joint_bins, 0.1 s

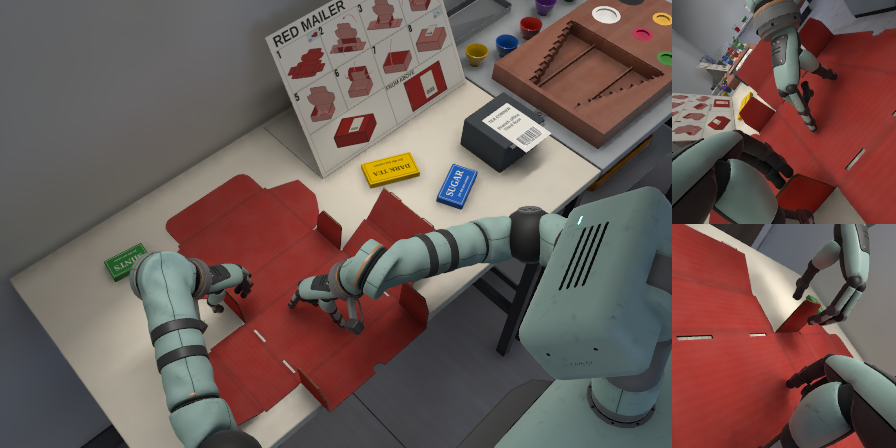R joints 60 22 -52 97 56 -95 76, 520 30 15, -1 0 -100, 92 39 -1, 58, tips 13 -9 104, 13 87 104, 5 37 62. L joints 69 33 -33 58 116 -98 -39, 619 132 62, 9 -1 -100, 3 100 -1, 32, tips 13 -17 104, 17 -63 106, 4 -60 105. Torso joints 212. Base. Camera 34 432 1116, 44 -41 -80, -69 -72 -1

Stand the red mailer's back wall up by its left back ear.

127 127 127 126 126 131 126 185 128 128 128 128 128 128 128 128 128 128 127 128 126 128 128 127 76 128 127 128 128 130 128 128 129 128 128 128 128 128
